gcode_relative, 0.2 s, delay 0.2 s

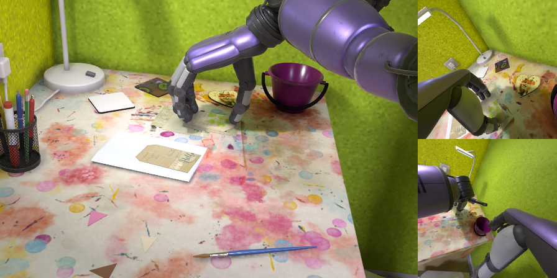R 347 -52 261, 1 8 -100, 94 -34 -2, 168, tips 26 -19 216, 37 182 218, 7 183 219, -22 184 213, -49 181 180. L 676 105 40, 2 -1 -100, -97 -24 -2, 81, tips 27 -28 217, 36 -133 219, 7 -137 220, -22 -129 213, -48 -133 191. Camera 156 1092 591, 41 -77 -49, -86 -50 7

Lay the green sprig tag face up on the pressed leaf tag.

T2 G91 G1 X0.0 Y-0.6 Z-2.5 A0.0 B0.0 C0.0 S66.0
